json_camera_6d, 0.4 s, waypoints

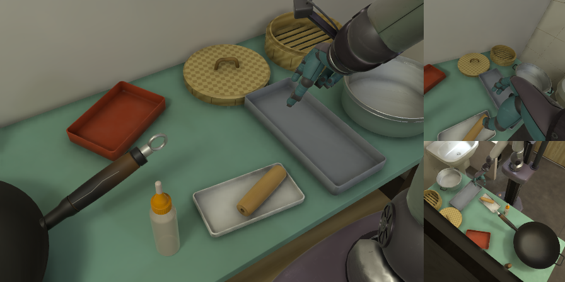R 160 -99 751, -42 58 70, 34 -61 72, 64, tips 15 7 124, 24 86 125, 6 86 125, -9 40 66, -21 38 60. Base. Camera 1620, 1 -67 -74
{"arm": {"position": [0.160, -0.099, 0.751], "rotation": [-0.842, -0.536, -0.056, 0.341, -0.610, 0.716], "gripper": 0.064, "thumb": [0.015, 0.007, 0.124], "index": [0.024, 0.086, 0.125], "middle": [0.006, 0.086, 0.125], "ring": [-0.009, 0.040, 0.066], "little": [-0.021, 0.038, 0.060]}, "base": [0.000, 0.000, 0.000]}

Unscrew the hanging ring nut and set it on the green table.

{"arm": {"position": [0.078, -0.078, 0.757], "rotation": [-0.694, -0.677, 0.245, 0.470, -0.168, 0.867], "gripper": 0.064, "thumb": [0.015, 0.008, 0.124], "index": [0.024, 0.086, 0.125], "middle": [0.006, 0.086, 0.125], "ring": [-0.009, 0.040, 0.066], "little": [-0.021, 0.038, 0.060]}, "base": [0.000, 0.000, 0.000]}
